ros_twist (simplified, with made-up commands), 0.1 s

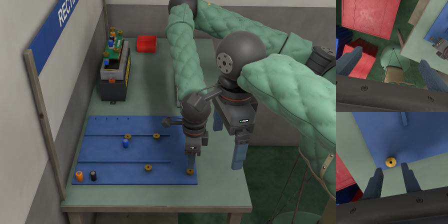R 602 -39 70, 0 -1 -100, -26 -96 1, 36. L 607 211 367, 0 0 -100, 0 -100 0, 110. Base. Camera 852 729 876, -17 -77 -61, -98 21 2

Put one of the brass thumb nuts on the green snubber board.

right_twist: {linear: {x: -0.003, y: 0.005, z: -0.010}, angular: {x: 0.00, y: 0.00, z: 0.00}}
right_gripper: {position: 0.036}
left_twist: {linear: {x: -0.003, y: -0.003, z: 0.002}, angular: {x: 0.00, y: 0.00, z: 0.00}}
left_gripper: {position: 0.110}
cmd_vel: {linear: {x: 0.000, y: 0.000}, angular: {z: 0.00}}
